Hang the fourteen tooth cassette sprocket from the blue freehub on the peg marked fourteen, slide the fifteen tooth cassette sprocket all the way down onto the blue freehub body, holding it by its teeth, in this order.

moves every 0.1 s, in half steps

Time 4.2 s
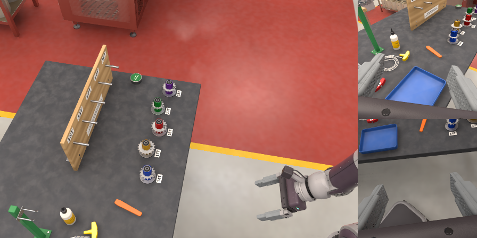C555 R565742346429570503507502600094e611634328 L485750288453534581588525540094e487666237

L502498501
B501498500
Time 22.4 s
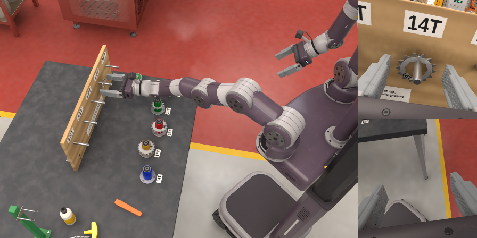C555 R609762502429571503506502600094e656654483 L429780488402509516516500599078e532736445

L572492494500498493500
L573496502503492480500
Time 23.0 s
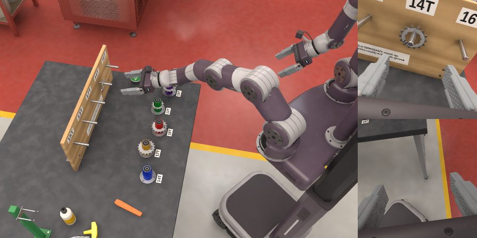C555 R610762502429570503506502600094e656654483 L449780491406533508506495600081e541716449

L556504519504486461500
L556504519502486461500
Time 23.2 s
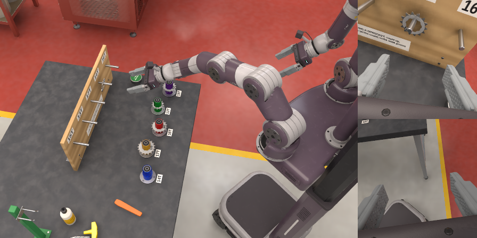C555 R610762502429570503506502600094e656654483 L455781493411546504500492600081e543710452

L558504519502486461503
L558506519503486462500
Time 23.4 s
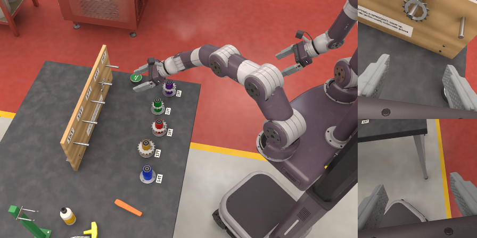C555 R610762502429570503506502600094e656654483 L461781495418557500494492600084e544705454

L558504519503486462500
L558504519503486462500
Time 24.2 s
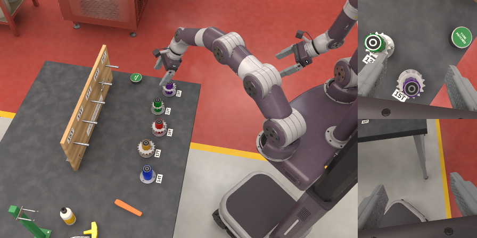C555 R610762502429570503506502600094e656654483 L486783505460591491470497595087e546699461

L550536517504490468500
L530552510503494480500
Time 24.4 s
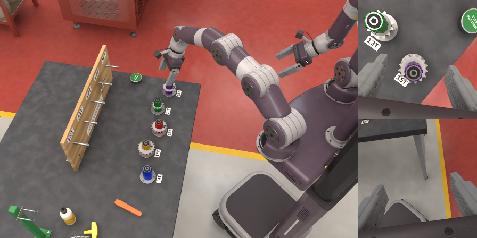C555 R610762502429570503506502600094e656654483 L492787507472595490466500594087e545702462

L515554504
L506546499
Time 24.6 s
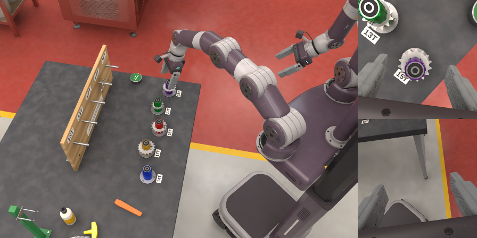C555 R610762502429570503506502600094e656654483 L493793508475596490465501594087e544707463

L502528497
hold
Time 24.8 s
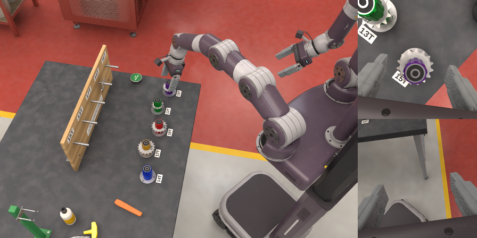C555 R610762502429570503506502600094e656654483 L493797507476596490465500594087e544709463

L501500498
hold
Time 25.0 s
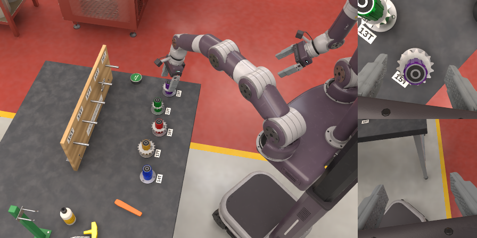C555 R610762502429570503506502600094e656654483 L494797507475596491465500594087e544709463

hold
L501510498500500500497
L504524498
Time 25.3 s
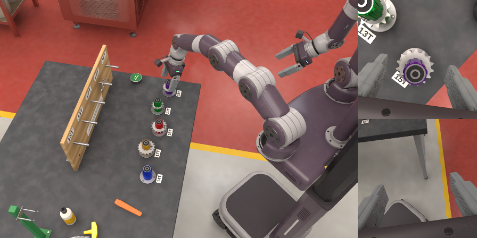C555 R610762502429570503506502600094e656654483 L494798507476597491465500594085e544710464

L507534498500498500492
L505538496500498500489
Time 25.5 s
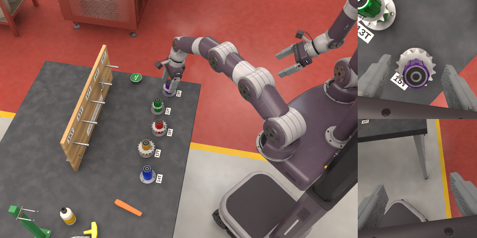C555 R610762502429570503506502600094e656654483 L494802507476597490465501594077e544713464

L504532498
L501522498
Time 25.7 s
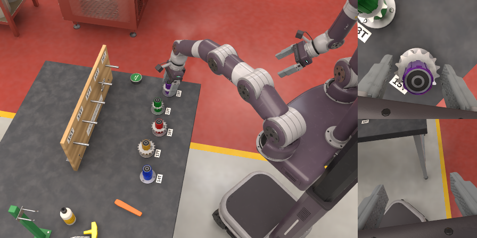C555 R610762502429570503506502600094e656654483 L494806507476597490464501593073e544716464

L501512498
hold
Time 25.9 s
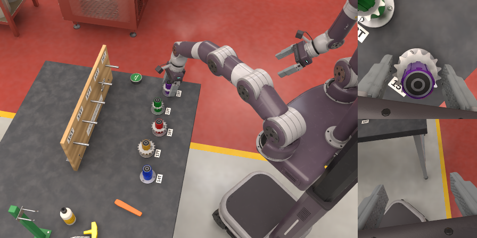C555 R610762502429570503506502600094e656654483 L494808507476597490464501593073e544717465

hold
L501496498500500500460
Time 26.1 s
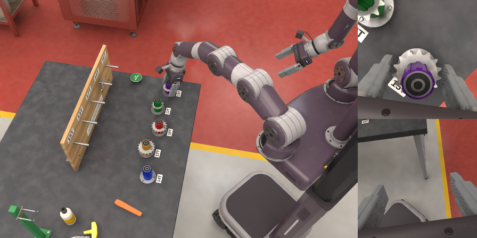C555 R610762502429570503506502600094e656654483 L494808507476597490465501593073e544717465

L501498498500500500460
L501498498500500500460
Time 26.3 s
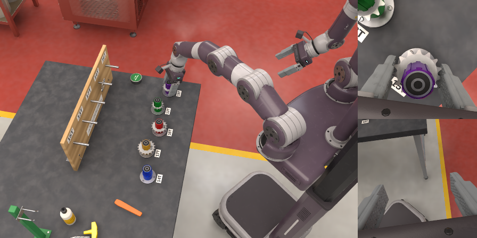C555 R610762502429570503506502600094e656654483 L494808507476597490464501593063e544717465

L501498498500500500490
L501498498502500501490
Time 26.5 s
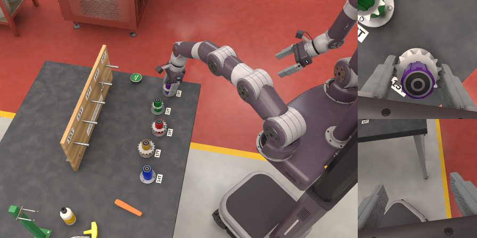C555 R610762502429570503506502600094e656654483 L494808507476597490464501593063e544717465

L501498498502500501490
hold
hold
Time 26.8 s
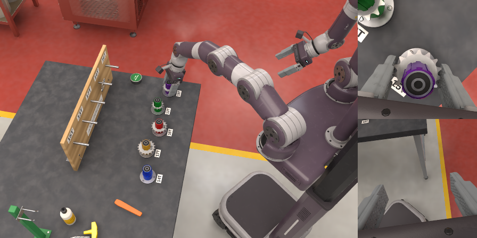C555 R610762502429570503506502600094e656654483 L494808507475596491464500593063e544717465

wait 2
L501486498
L501472498
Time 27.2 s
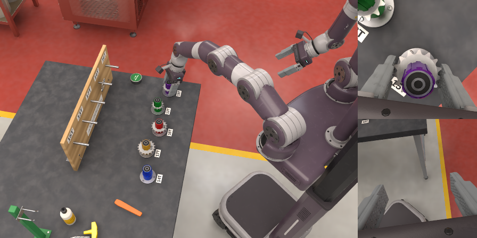C555 R610762502429570503506502600094e656654483 L494807507475596491465500593063e544716464

L501460498
L501454498
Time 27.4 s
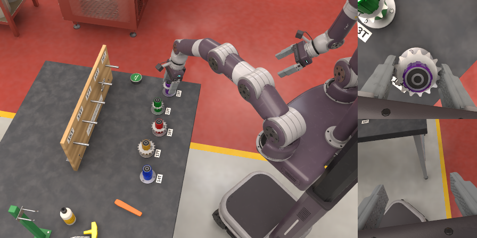C555 R610762502429570503506502600094e656654483 L494803507475596491465500593063e544713464

L501446496
L498438489
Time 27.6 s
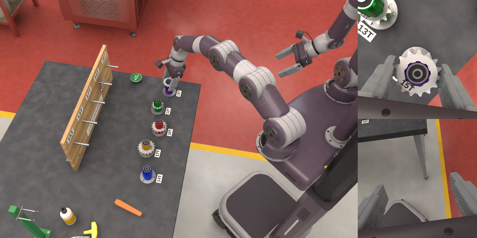C555 R610762502429570503506502600094e656654483 L494797507475596491465500594063e544708463

L494438461
L490448430498500499500
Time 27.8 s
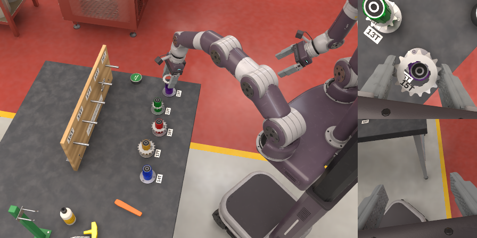C555 R610762502429570503506503600094e656654483 L494791504475596491465500594063e545701461

L487470408
L485488394
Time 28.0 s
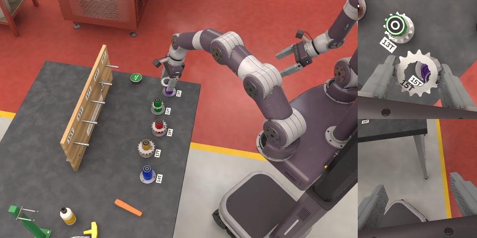C555 R610762502429570503506502600094e656654483 L492787495475596491465500594063e544693455

L484498388
L483498390498500499500
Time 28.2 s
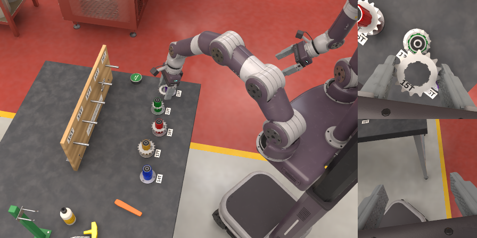C555 R610762502429570503506502600094e656654483 L490787483475597491465500594063e542688449

L483498390
L483498390
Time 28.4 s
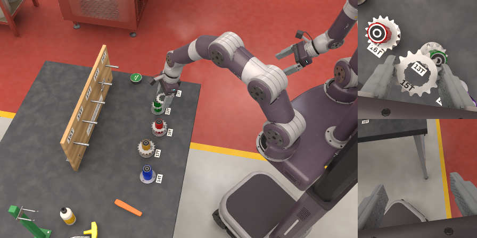C555 R610762502429570503506502600094e656654483 L488787471476597491465500594063e541684443

L484500388
L484500388
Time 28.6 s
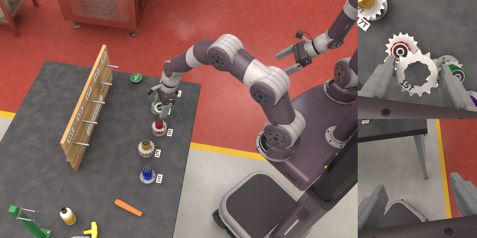C555 R610762502429570503506502600094e656654483 L486787459476597491465500594063e539681437

L484498391
L484498391
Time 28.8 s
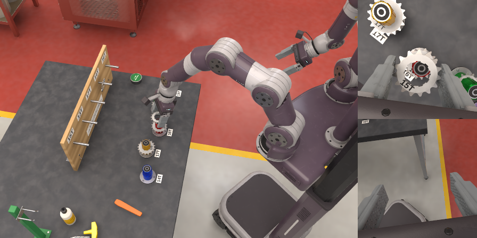C555 R610762502429570503506502600094e656654483 L484787447476597491465500594063e538679430

L483498390500500500500
L484498391
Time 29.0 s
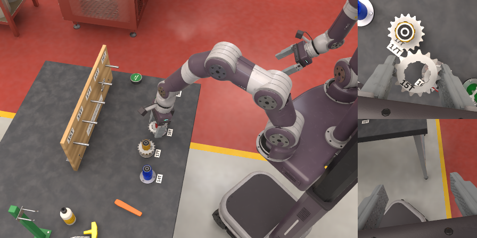C555 R610762502429570503506502600094e656654483 L482787435476597491465500594063e536677424

L484498391
L483498392
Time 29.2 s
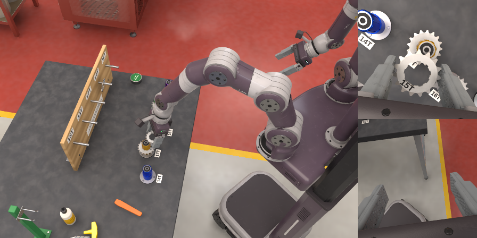C555 R610762502429570503506502600094e656654483 L480787423476597491465500594063e535676417

L483500395
L484502398
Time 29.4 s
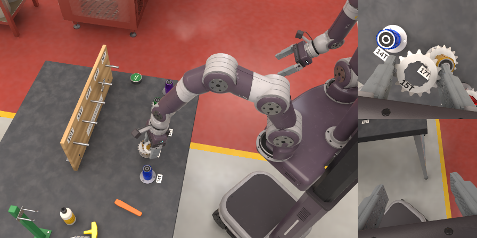C555 R610762502429570503506502600094e656654483 L478787412476597491465500594063e533676411

L487514418
L493526440
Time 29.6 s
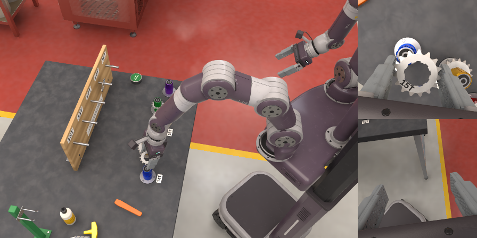C555 R610762502429570503506502600094e656654483 L477789403476597491465500594063e531676405

L496532469500500500500
L498534489
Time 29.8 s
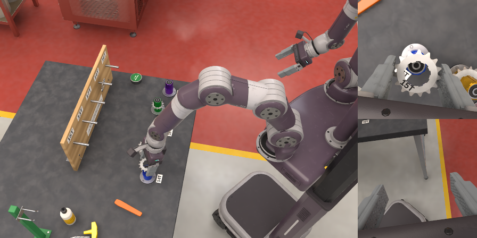C555 R610762502429570503506502600094e656654483 L476793399476597491465500594063e529679403

L500530497
L503524500
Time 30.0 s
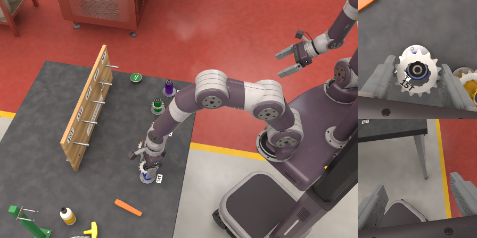C555 R610762502429570503506502600094e656654483 L476796398476597491465500594063e527682403

L503512500
hold
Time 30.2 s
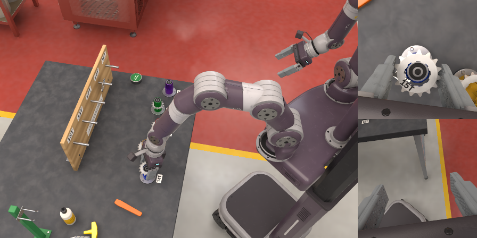C555 R609762502429571503506502600094e656654483 L476798398476597491465500594063e527683403

hold
L502498501
hold
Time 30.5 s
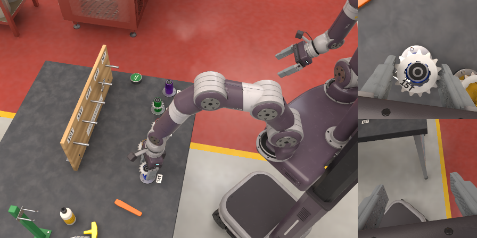C555 R610762502429570503506502600094e656654483 L476798398476597491465500594063e527683403

L500502500
L498504499
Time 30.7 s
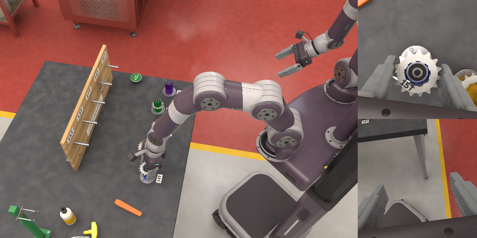C555 R610762502429570503506502600094e656654483 L476799398476597491465500594063e527684403

L500504500
L500502500499498502500
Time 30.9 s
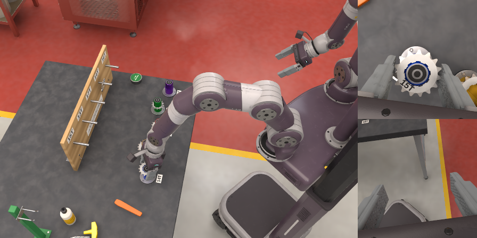C555 R610762502429570503506502600094e656654483 L476799398476597491465500594063e526684403

L503504500
L503504500500500500500
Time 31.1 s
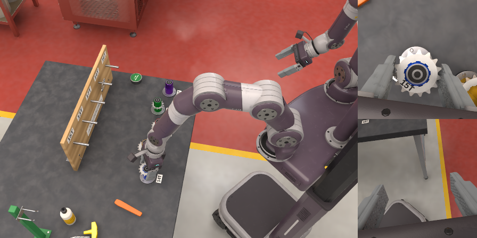C555 R610762502429570503506502600094e656654483 L476800398476596490464500593063e526685403

L500506500
L500506500
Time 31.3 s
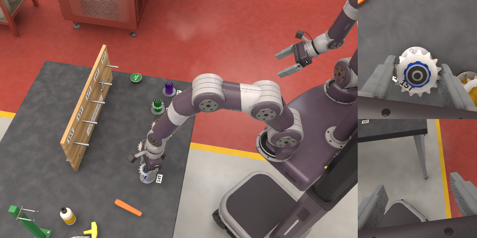C555 R610762502429570503506502600094e656654483 L476801398476597490465500593063e526686403

L503506500
L503508500
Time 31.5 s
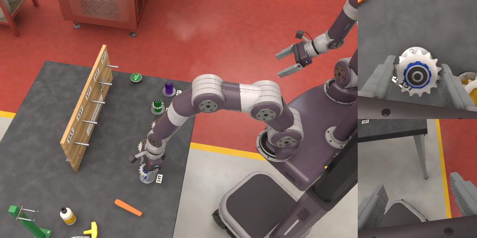C555 R610762502429570503506502600094e656654483 L476802398476597491465500594063e526686403

L503510500
L502508501
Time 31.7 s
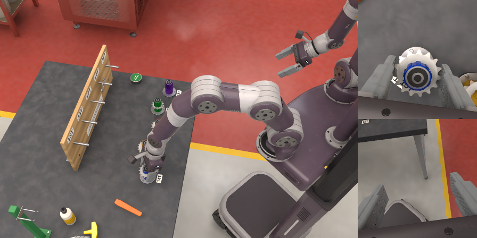C555 R610762502429571503506502600094e656654483 L476803398476597491465500594063e525687403

L500508500
L501508498
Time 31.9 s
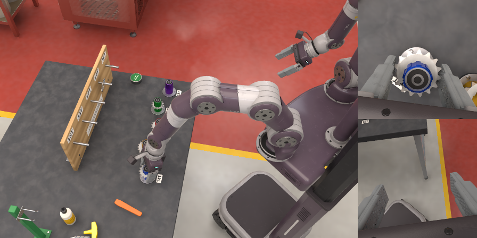C555 R610762502429570503506502600094e656654483 L476804398476597491465500594063e525688403

L503508500
L502508501
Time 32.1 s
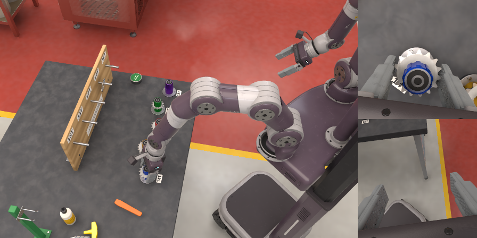C555 R610762502429570503506502600094e656654483 L476805398476597491465500594063e525689403

L503510500
L501508498
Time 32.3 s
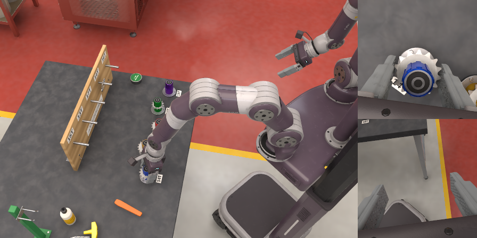C555 R610762502429571503506502600094e656654483 L476807398476597491465500594063e524690403

L500506500
L500506500
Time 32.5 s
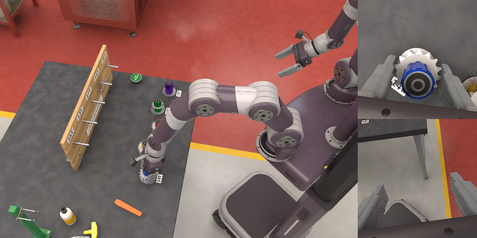C555 R610762502429570503506502600094e656654483 L476808398476597490465500594063e524691403

hold
hold
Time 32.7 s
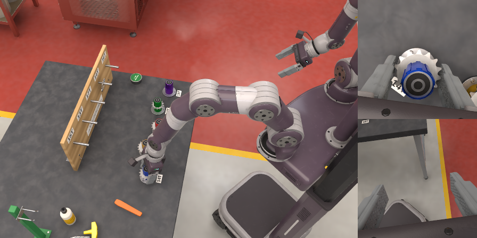C555 R610762502429570503506502600094e656654483 L476808398476597490465500594063e524692403

L503502500
hold
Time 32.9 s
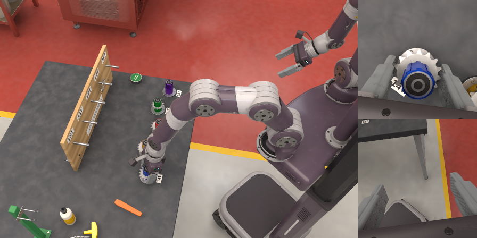C555 R610762502429570503506502600094e656654483 L476808398476597490465500594063e524692403

hold
L501498498
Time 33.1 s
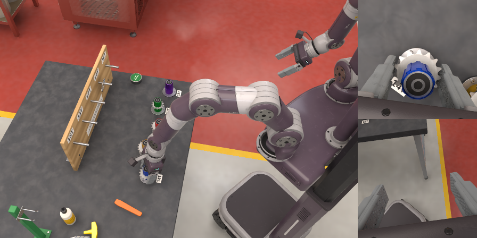C555 R610762502429570503506502600094e656654483 L476808398476597490465500594063e524692403

hold
hold
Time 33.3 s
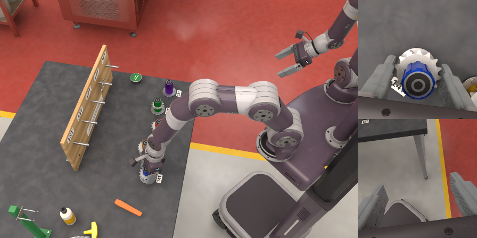C555 R610762502429570503506502600094e656654483 L476808398476597491465500594063e524691403

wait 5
L503498500500500500519
hold
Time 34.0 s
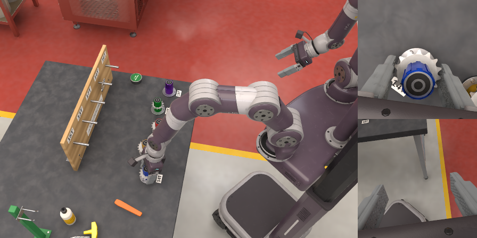C555 R610762502429570503506502600094e656654483 L476808398476597491465500594063e524691403

hold
hold
